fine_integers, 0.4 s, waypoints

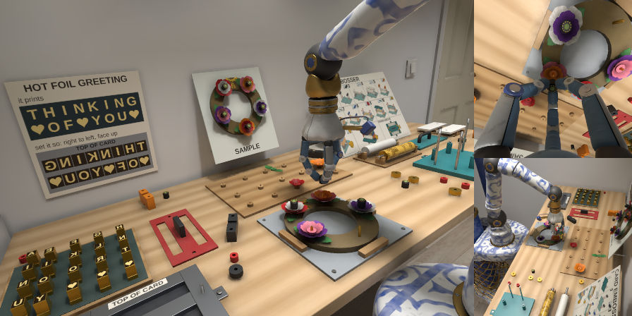R 413 19 88, 0 -1 -100, 1 100 -1, 11, tips 0 -15 146, 11 6 146, -12 6 146. Base. Camera 6 460 344, 83 -45 -32, -50 -86 -9
41290,1914,8768,-221,-31376,141,1140,0,-1481,14587,1125,633,14631,-1172,645,14622,0,0,0

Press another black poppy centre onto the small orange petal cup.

40624,1753,6873,-218,-31377,139,718,0,419,13487,-1373,-884,12721,1328,-755,12823,-4,-4,0
